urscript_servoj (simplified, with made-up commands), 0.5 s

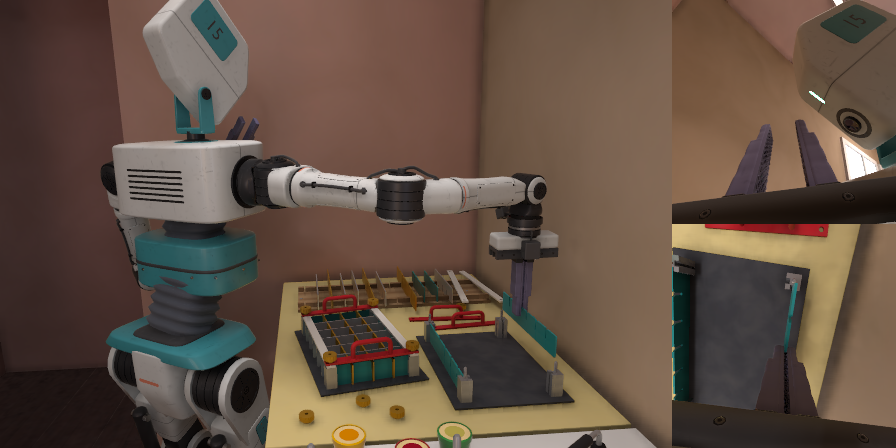R joints 95 104 -96 72 -90 88 -64, 245 -718 930, 0 1 -100, 55 -84 0, 2. L joints 14 11 -31 139 -49 32 -52, 233 -27 1329, -14 -65 74, -92 36 14, 30. Torso joints 382. Base. Camera -838 -883 1347, 85 48 -21, 48 -87 -3
right: servoj([1.6509, 1.8065, -1.6799, 1.2602, -1.5714, 1.5346, -1.1251])
right: rq_move(251)
left: servoj([0.2360, 0.1938, -0.5456, 2.4274, -0.8528, 0.5664, -0.9020])
left: rq_move(195)
set_torso([0.382])
set_base([0.000, 0.000, 0.0000])

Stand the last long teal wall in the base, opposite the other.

right: servoj([1.6392, 1.8088, -1.7051, 1.2685, -1.5598, 1.4955, -1.1258])
right: rq_move(255)
set_base([0.000, 0.000, -0.0003])
